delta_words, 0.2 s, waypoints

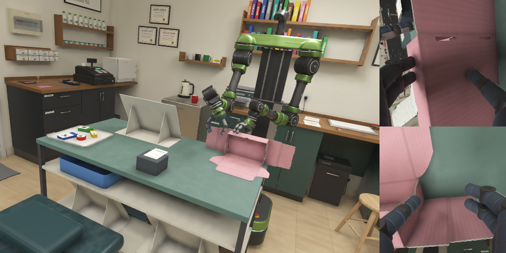R 214 431 1376, 2 100 -1, -89 2 46, 60, tips 0 -39 145, 12 38 146, -12 38 146. L 355 451 1388, -61 56 -56, 41 83 38, 70, tips 0 44 145, 12 -44 146, -12 -44 147. Base. Camera 1439, 4 29 96, 99 -12 0

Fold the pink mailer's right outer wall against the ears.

R right 4 up 29 away 53 tipnear 9 cw 2 tipleft 2 open 1t500500500i500500500m500500500 L right 2 down 7 away 1 tipaway 1 tipright 1 close 15t500500500i500513499m500515499 B500500500
